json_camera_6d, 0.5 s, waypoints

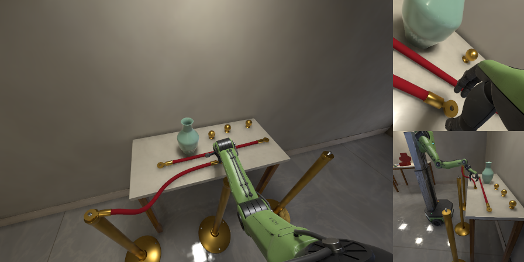R 127 151 869, 17 74 65, -14 -63 76, 48, tips 15 15 125, 24 79 126, 6 78 125, -10 40 66. Base. Camera 1547, 0 -74 -67
{"arm": {"position": [0.127, 0.151, 0.869], "rotation": [-0.975, 0.221, 0.004, -0.140, -0.632, 0.762], "gripper": 0.048, "thumb": [0.015, 0.015, 0.125], "index": [0.024, 0.079, 0.126], "middle": [0.006, 0.078, 0.125], "ring": [-0.010, 0.040, 0.066]}, "base": [0.000, 0.000, 0.000]}

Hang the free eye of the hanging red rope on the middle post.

{"arm": {"position": [0.099, 0.164, 0.903], "rotation": [-0.930, 0.361, -0.074, -0.303, -0.635, 0.711], "gripper": 0.048, "thumb": [0.015, 0.016, 0.125], "index": [0.024, 0.078, 0.126], "middle": [0.006, 0.078, 0.125], "ring": [-0.010, 0.040, 0.066]}, "base": [0.000, 0.000, 0.000]}
